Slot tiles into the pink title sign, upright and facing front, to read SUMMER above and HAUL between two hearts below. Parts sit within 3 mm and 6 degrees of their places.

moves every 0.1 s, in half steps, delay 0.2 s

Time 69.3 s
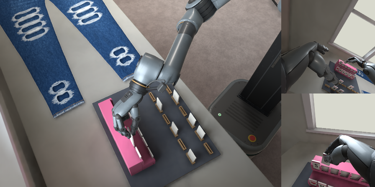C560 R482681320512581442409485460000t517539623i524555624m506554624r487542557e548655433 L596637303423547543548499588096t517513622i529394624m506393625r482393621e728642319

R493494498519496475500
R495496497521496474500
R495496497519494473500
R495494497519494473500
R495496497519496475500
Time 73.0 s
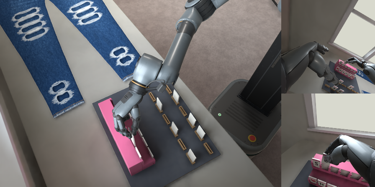C560 R483683320514581443411486457000t517539623i524555624m506554624r487542557e548655434 L596637303423547543548499588096t517513622i529394624m506393625r482393621e728642319

R494502500
R496504499503502501500
R501506496507500502500
R503508495509500503500
R503508495512498505500
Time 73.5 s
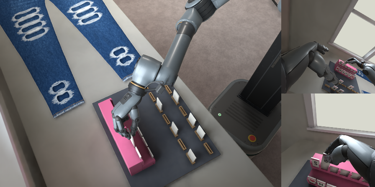C560 R482685320513582444410486458000t517539623i524555625m506554624r487542557e548654432 L596637303423547543548499588096t517513622i529394624m506393625r482393621e728642319

R504506494511498503500
R504504492511498503500
R502506493511500503500
R502504493509500503500
R502504493509498501500
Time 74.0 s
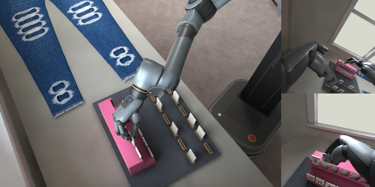C560 R483687319512588453411488455000t517539623i524555624m506554624r487542557e547652428 L596637303423547543548499588096t517513622i529394624m506393625r482393621e728642319

R501504497506498500500
hold
hold
hold
R502520499t500508498i500496499m500497499
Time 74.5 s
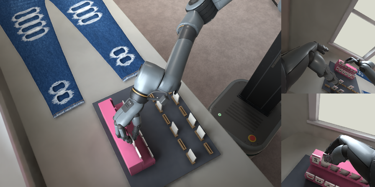C560 R483688318512590458412490454000t517539623i524555624m506554624r487542557e547651426 L596637303423547543548499588096t517513622i529394624m506393625r482393621e728642319

R502540499t500501500i500499500m500499500
R502540499t500499500i500501500m500501500
R500522500t500499500i500502500m500502500
Rt500498499i500502499m500502499
Rt500498500i500503500m500503500
